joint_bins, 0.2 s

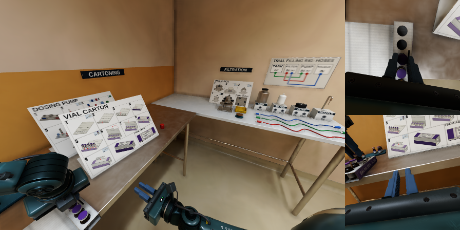R joints 10 32 -53 115 -50 -15 -103, 435 5 13, 74 67 1, 67 -74 0, 14. L joints 113 45 -119 127 73 -80 -63, 422 212 67, 34 23 -91, 56 -83 1, 21. Torso joints 357. Base. Camera 117 -28 459, 87 -28 -41, -31 -95 0

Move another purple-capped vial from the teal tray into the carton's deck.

128 128 128 128 128 128 128 32 126 128 127 128 125 129 129 43 128 128 128 128
